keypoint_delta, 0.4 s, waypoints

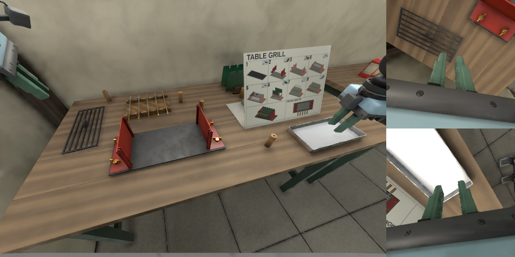R 489 313 311, 0 100 1, -15 1 -99, 26. L -390 174 297, -1 97 25, 50 22 -84, 16. Base. Head 0 47. Camera 423, 0 73 69, 100 0 0

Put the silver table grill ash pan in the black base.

R555494488478501499515501501 L500500500 E499499
